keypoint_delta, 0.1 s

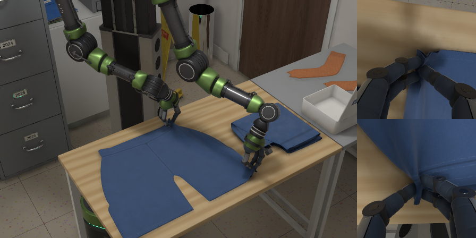R -42 1342 1691, 5 100 2, -84 5 -54, 1, tips 0 -6 146, 12 12 147, -12 12 147. L 284 1329 1397, 4 100 -1, -81 3 -58, 0, tips 0 11 144, 12 -2 146, -12 -2 146. Base. Camera 2158, 0 62 79, 100 1 0

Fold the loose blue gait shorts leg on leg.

R491485495503500501510500506t500527484i500478490m500480490 L486474494504500496511498502t500479489i500517491m500517491 B500500500
